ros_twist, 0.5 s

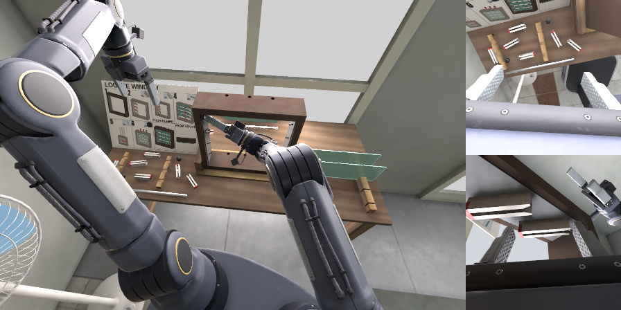R 512 312 265, 3 95 31, -68 -21 71, 81. L 417 498 375, 2 -1 -100, -2 -100 0, 110. Base. Camera 44 33 750, 57 24 -78, 39 -92 0

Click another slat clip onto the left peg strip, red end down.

right_twist: {linear: {x: -0.103, y: -0.079, z: -0.015}, angular: {x: -0.16, y: -0.01, z: -0.37}}
right_gripper: {position: 0.081}
left_twist: {linear: {x: -0.107, y: -0.059, z: -0.080}, angular: {x: 0.13, y: -0.49, z: -0.33}}
left_gripper: {position: 0.043}
cmd_vel: {linear: {x: 0.000, y: 0.000}, angular: {z: 0.000}}
